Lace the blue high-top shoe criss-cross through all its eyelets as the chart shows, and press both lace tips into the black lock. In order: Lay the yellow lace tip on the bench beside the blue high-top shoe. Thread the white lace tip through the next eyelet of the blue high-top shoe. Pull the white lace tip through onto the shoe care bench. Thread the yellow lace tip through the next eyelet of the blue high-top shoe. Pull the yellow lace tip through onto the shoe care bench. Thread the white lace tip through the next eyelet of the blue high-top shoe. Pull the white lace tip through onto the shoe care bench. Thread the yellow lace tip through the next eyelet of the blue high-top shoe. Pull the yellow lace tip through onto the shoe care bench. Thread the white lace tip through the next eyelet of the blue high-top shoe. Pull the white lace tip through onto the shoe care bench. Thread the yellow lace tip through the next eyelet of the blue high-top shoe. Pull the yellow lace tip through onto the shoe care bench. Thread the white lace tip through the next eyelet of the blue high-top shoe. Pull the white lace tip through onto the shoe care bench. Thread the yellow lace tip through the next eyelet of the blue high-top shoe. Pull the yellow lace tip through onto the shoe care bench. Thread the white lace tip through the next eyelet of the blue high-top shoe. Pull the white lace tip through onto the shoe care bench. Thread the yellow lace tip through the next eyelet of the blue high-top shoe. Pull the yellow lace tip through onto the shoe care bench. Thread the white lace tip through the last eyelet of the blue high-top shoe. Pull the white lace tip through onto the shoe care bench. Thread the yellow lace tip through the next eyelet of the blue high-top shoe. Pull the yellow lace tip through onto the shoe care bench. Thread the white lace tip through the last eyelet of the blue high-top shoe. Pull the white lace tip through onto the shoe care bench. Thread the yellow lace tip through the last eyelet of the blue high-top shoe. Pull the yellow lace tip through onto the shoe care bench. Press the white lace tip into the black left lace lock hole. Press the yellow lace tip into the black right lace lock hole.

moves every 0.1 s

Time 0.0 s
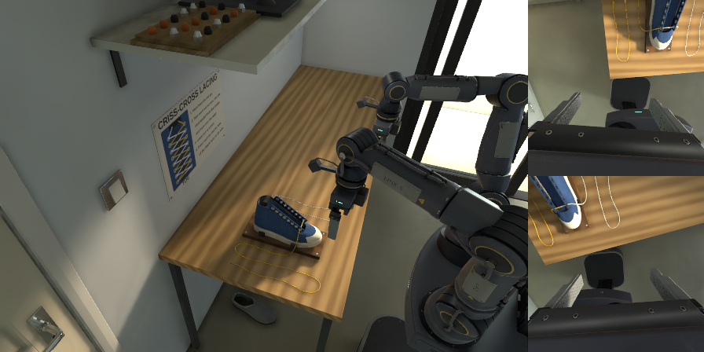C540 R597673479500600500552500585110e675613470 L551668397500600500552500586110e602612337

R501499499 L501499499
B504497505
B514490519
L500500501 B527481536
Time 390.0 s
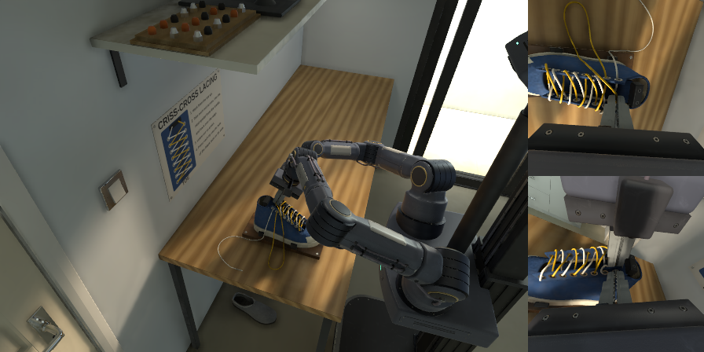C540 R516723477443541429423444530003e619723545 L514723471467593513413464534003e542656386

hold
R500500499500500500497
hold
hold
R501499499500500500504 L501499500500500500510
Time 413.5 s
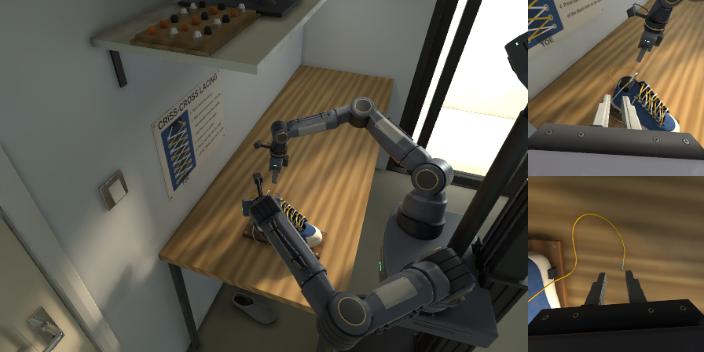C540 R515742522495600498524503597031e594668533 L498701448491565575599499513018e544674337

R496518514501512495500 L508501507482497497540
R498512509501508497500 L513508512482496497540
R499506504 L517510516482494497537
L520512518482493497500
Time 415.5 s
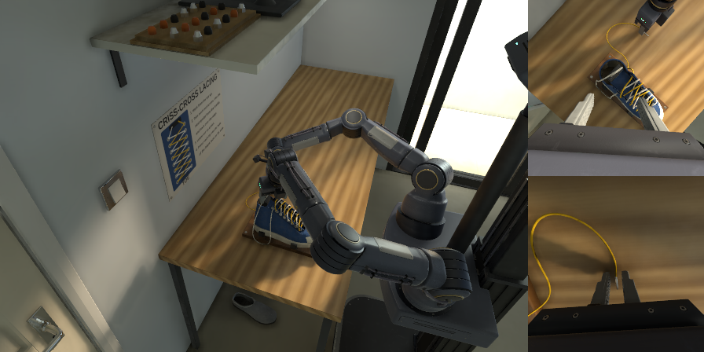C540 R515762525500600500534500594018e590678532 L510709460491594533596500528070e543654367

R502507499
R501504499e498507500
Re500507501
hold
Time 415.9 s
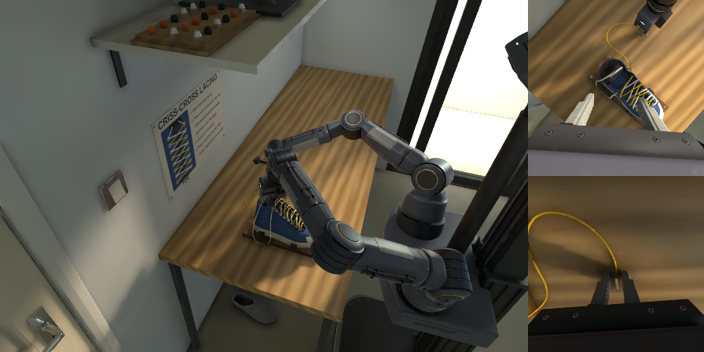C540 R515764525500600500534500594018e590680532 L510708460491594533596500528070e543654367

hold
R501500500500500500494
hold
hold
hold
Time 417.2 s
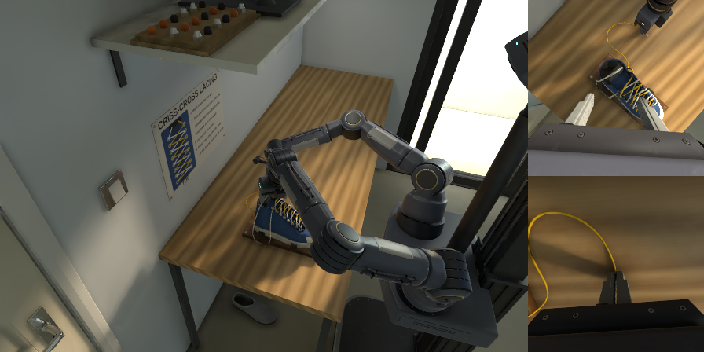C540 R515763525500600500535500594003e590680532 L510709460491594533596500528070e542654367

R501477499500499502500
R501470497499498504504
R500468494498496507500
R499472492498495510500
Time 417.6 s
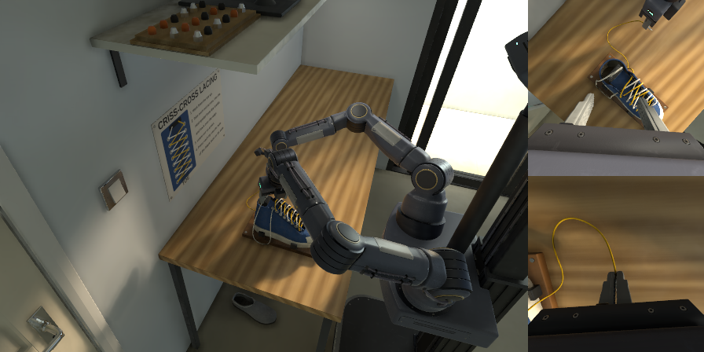C540 R515752523493600498531504595003e594673534 L510708460491594533596500528070e543654367

R498477490498493513500
R497482488497492515500
R497484486496491516500e523497515
R498484486496492517500
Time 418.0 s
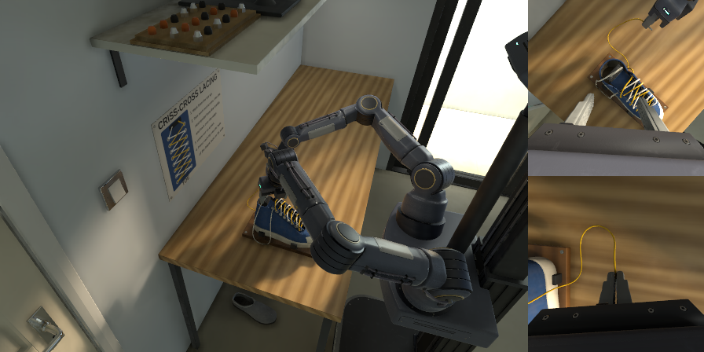C540 R514744518473596492518513598003e603668539 L510709460491594533596500528070e543654367

R498483486497492517500
R498483486497491518500
R497483486496491518500
R498483486496491517500
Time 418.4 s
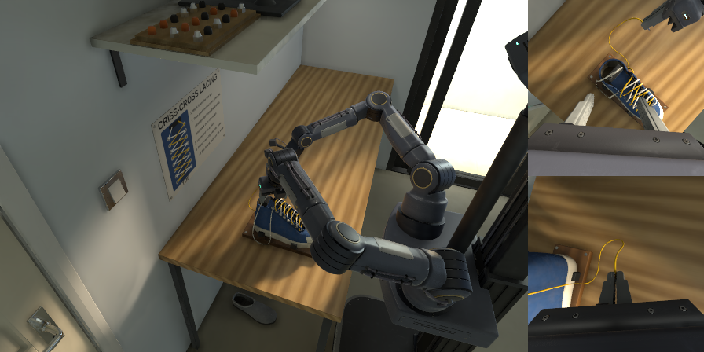C540 R512738513451586484502520598003e613667544 L510709460491594533596500528070e542654367

R498483486497491517500
R499483486497491517500
R499482486496492517500e518515511
R499482485496492517500e517519511
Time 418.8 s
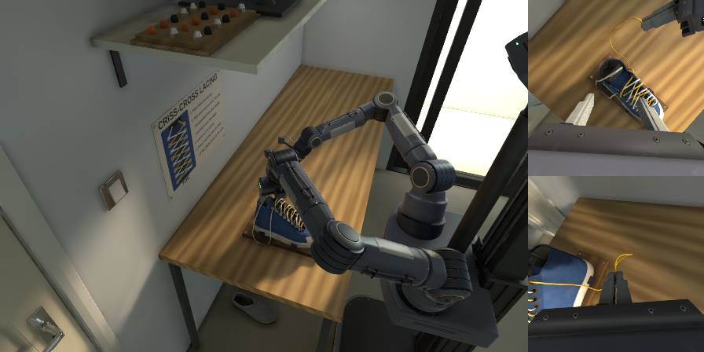C540 R511730507435571473485523596003e621670548 L510709460491594533596500528070e542654367

R499482485497491517500e514522510
R499481485497491517500e514526510
R500482485496491517500
R500482485496491517500
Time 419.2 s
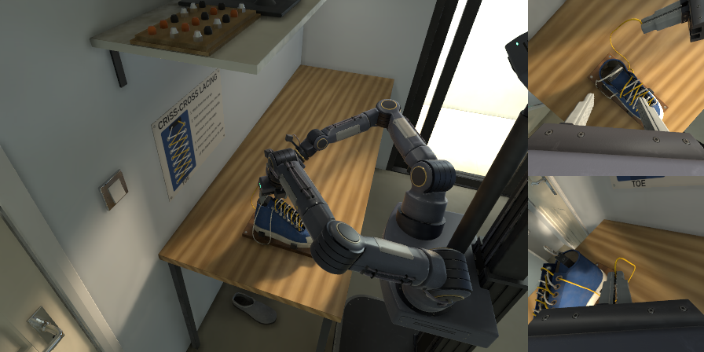C540 R511723502424552461468521592003e627679552 L510709460491594533596500528070e542654367

R500481485497491517500
R501481485497492517500
R501482485497492517500
R501482485496491517500
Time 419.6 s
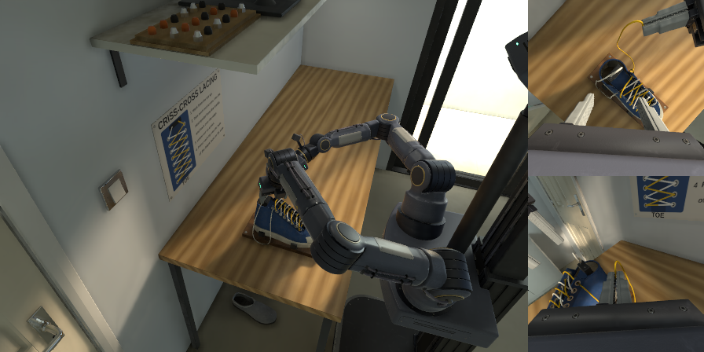C540 R511716496419532451453515587003e631696554 L510708460491594533596500528070e542654367

R501481485496491518500
R502481485497491518500
R502481484497492517500
R501483483497492515500
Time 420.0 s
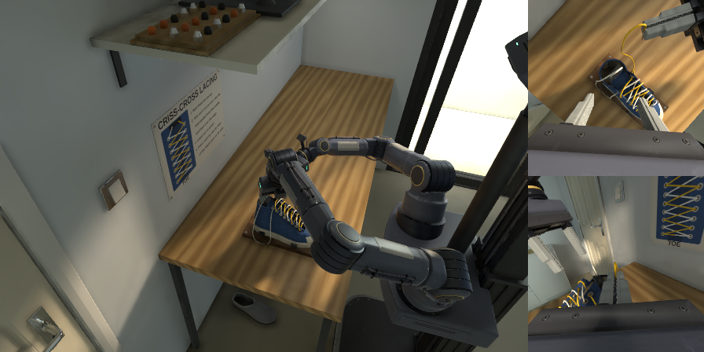C540 R511709490421510440440506580003e630719549 L510709460491594533596500528070e542654367

R498488480497494512500
R496494477498496509500
R494499473499497506500e484516487
R492503472e483507491
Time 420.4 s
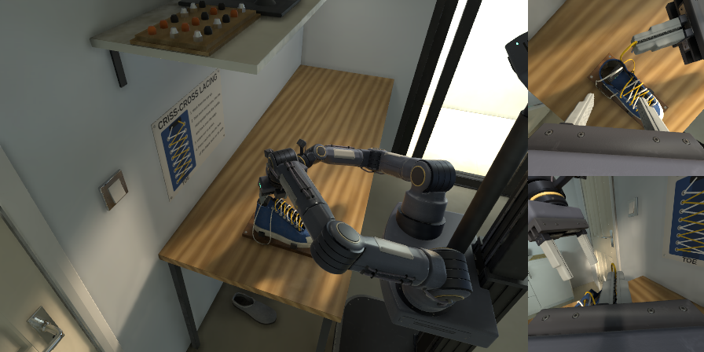C540 R509707481424500435435500576003e625731543 L510708460491594533596500528070e542654367

R492506475e485502494
R494506481
R497506488
R499504493
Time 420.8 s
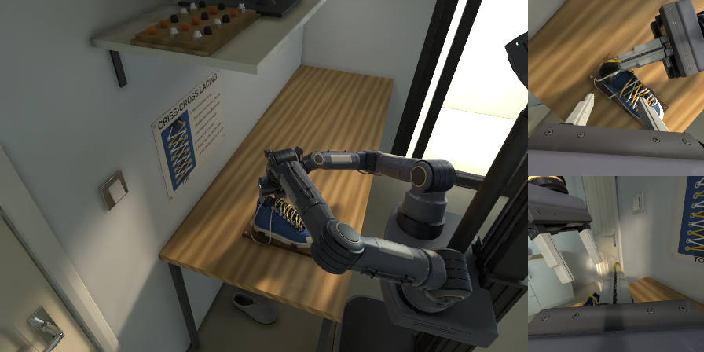C540 R506710474424500435435501576003e620731541 L510709460491594533596500528070e542654367

hold
hold
hold
hold
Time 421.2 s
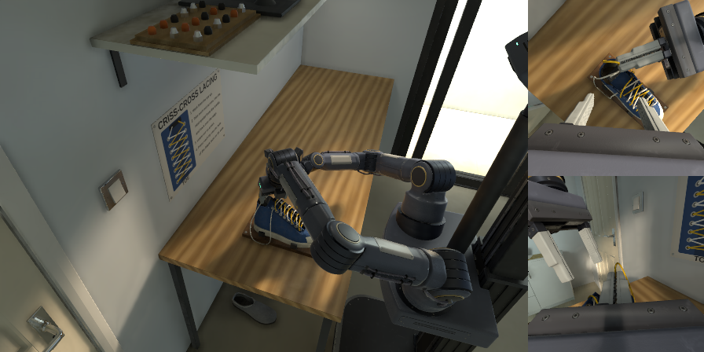C540 R506710474424500435435501576003e620731541 L510709460491594533596500528070e543654367

hold
hold
hold
hold
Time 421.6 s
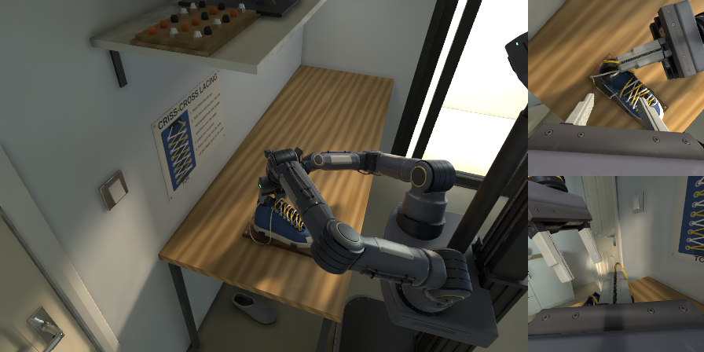C540 R506710474424500435435501576003e620731541 L510709460491594533596500528070e543654367

hold
hold
hold
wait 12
R501501499
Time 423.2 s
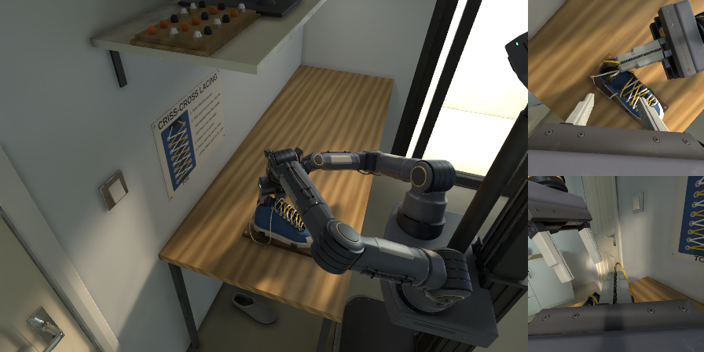C540 R506710474424500435435501576003e620731541 L510709460491594533596500528070e542654367

R501503499
R501506499
R501506499
R501506499
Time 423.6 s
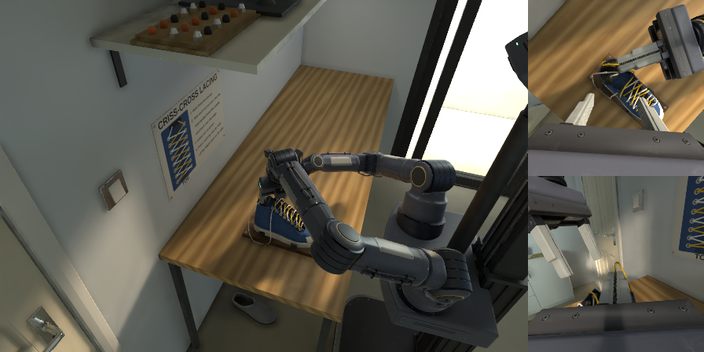C540 R506712474424500435435501576003e621733540 L510709460491594533596500528070e542654367

R501505500
R501505499
R500506499
R500508499
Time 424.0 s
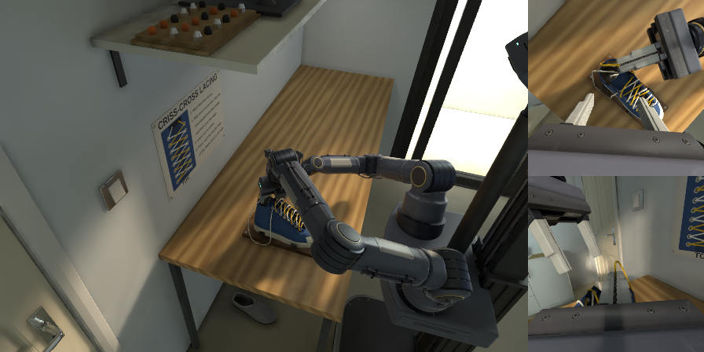C540 R506714474424499435435500576003e621735539 L510708460491594533596500528070e542654367

R500508499
R500507499
R500505499
hold
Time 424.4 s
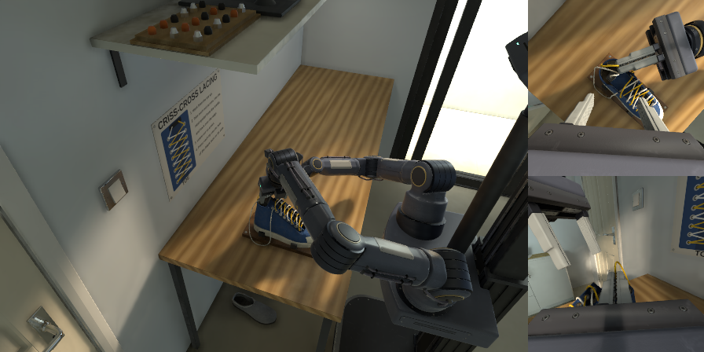C540 R506715474424499435435500576003e621737538 L510708460491594533596500528070e542654367

hold
R500504499
R500502499
R500501499
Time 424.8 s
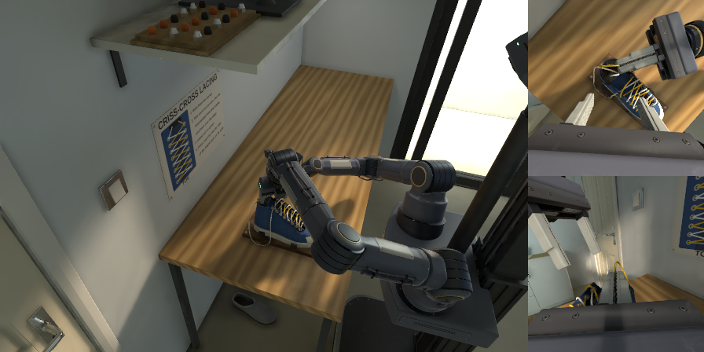C540 R506715474424499435435501576003e621737538 L510709460491594533596500528070e542654367

R500500499
hold
hold
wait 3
R500500499501500500515
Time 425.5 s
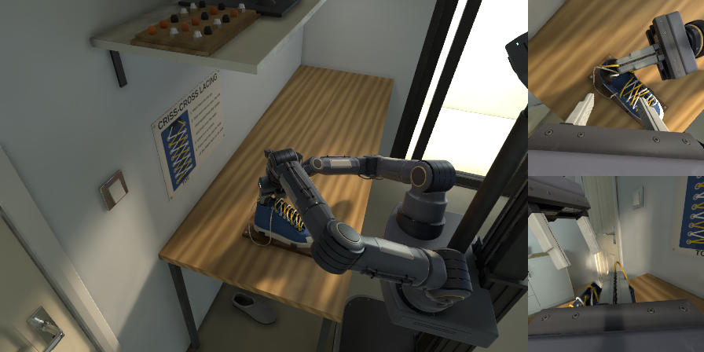C540 R506715474424499435435501576003e621736539 L510708460491594533596500528070e542654367

hold
hold
hold
hold
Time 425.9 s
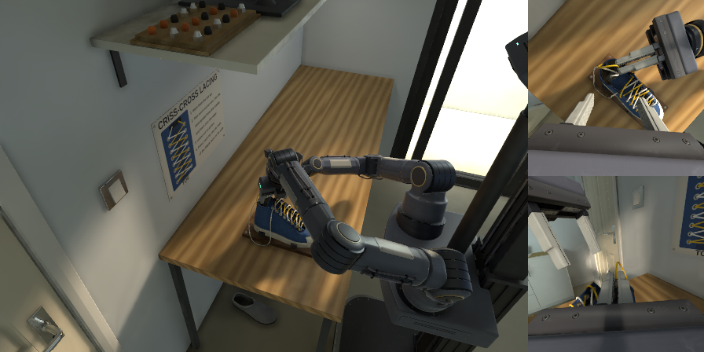C540 R506716474424500435435500576013e621736539 L510709460491594533596500528070e542654367

R501499499
R503498501 L502499497500500500510
R505498503 L503498493
R510498507 L505497485e502500486
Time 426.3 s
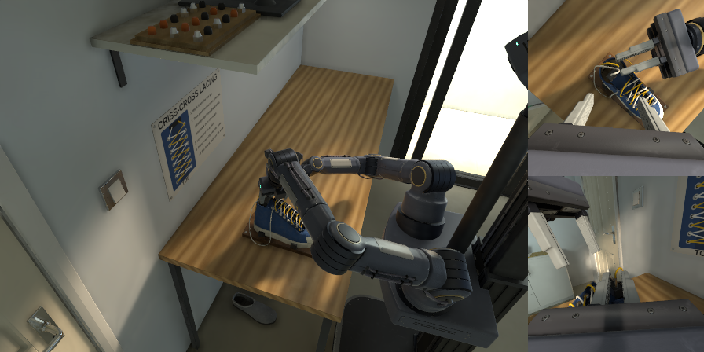C540 R507715475424500435435500576018e622736539 L511708459491594533596500528079e543654366

R515498511 L507495475e505498477
R520497516 L510494465e510494468
R524496518 L512492458e515490462
R527495520502500498540 L514492453e519490458
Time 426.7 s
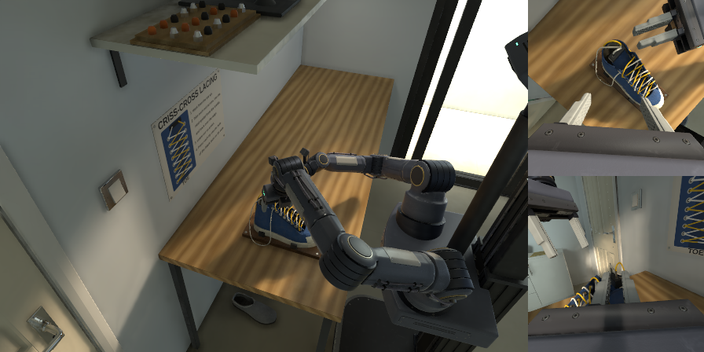C540 R514715481424500435435500576018e630737541 L514706446491594533596500528080e547651353

R528494519504500495540 L514491452
R529491516507500492540 L514492452
R531489515510500489540e525452525 L513492452
R532487514512500487540 L513493455
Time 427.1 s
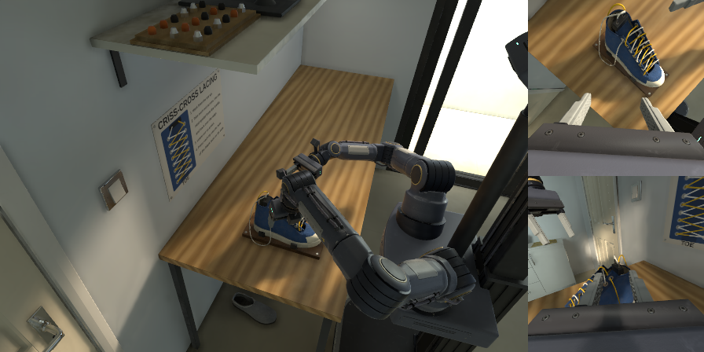C540 R526711488425514436435500576049e642723549 L519703427490594533596500528080e558647336

R532488513513500485531 L511493461
R532488512513500485500 L509494470
R532487513513499485500 L506496480e511500487
R533486514513499485500 L504498489
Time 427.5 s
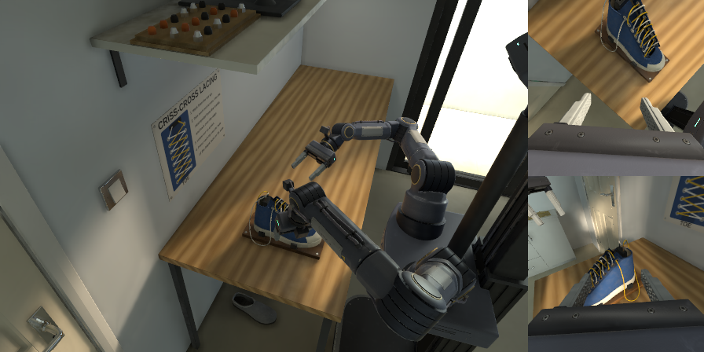C540 R539707493430541441435500576080e652698555 L522701414491594533596500528080e567644327

R533486514513500485500
R532486513513500486500
R529487512511500487500e511464494
R523490510509499489500
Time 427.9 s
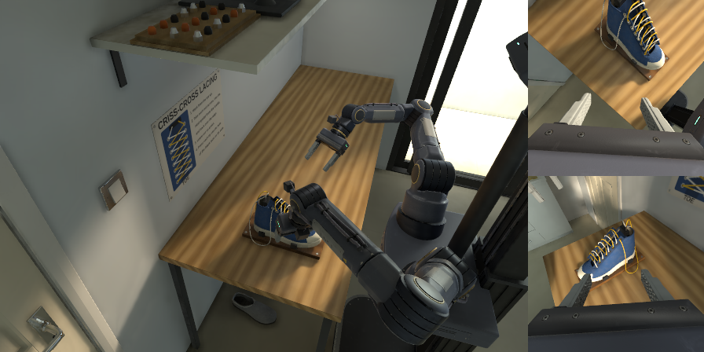C540 R552701499441564450436500576080e659679553 L523701413491594533596500528080e567645326

R516493507506499493500
R509495503503499496500
hold
hold
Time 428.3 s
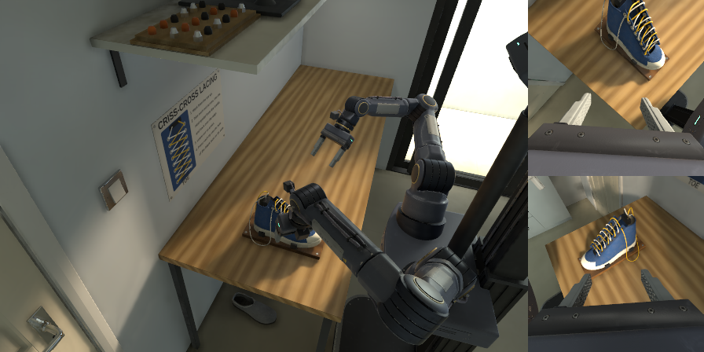C540 R556699501446571454435501576080e660674552 L523701413491594533596500528080e567645326

hold
hold
hold
hold
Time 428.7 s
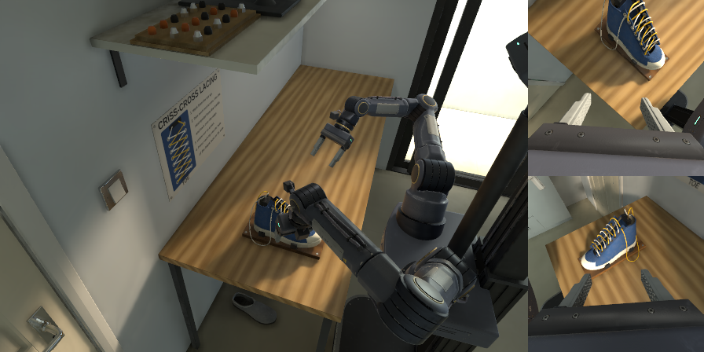C540 R556699501446571454435501576080e660674552 L523701413491594533596500528080e567645326

hold
hold
hold
hold
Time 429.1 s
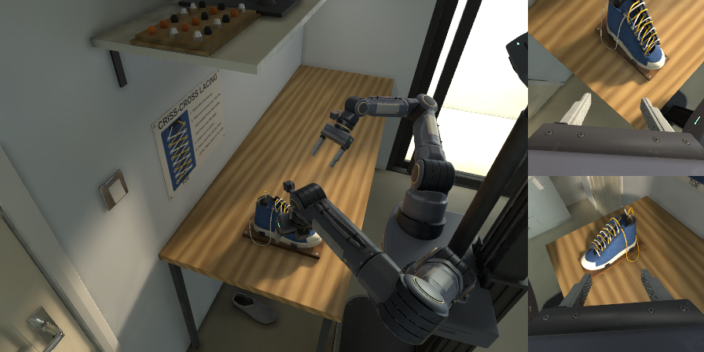C540 R556699501446570453435501576080e660674552 L523701413491594533596500528080e567645326

done
